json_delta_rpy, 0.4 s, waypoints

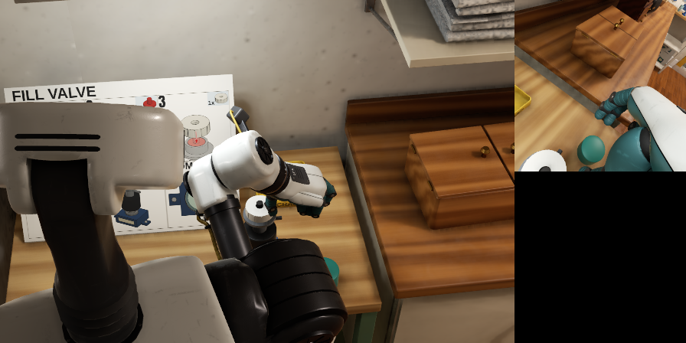R 413 -367 187, 20 -1 -98, -5 -100 -1, 62, tips 15 8 124, 24 85 125, 6 86 125, -10 40 66, -22 39 59. Base. Camera -419 7 1187, 66 -24 -71, -34 -94 0

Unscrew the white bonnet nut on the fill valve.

{"arm": {"position": {"x": 44.0, "y": 49.0, "z": 3.5}, "rotation": {"roll": 0.4, "pitch": 11.3, "yaw": -0.8}, "thumb": {"thumb_x": 0.1, "thumb_y": -0.2, "thumb_z": 0.0}, "index": {"index_x": 0.0, "index_y": 0.2, "index_z": 0.0}, "ring": {"ring_x": 0.2, "ring_y": 0.1, "ring_z": 0.4}, "little": {"little_x": 0.8, "little_y": -0.5, "little_z": 0.1}}, "base": {"forward": 0.0, "left": 0.2, "turn_left": 0.0}}
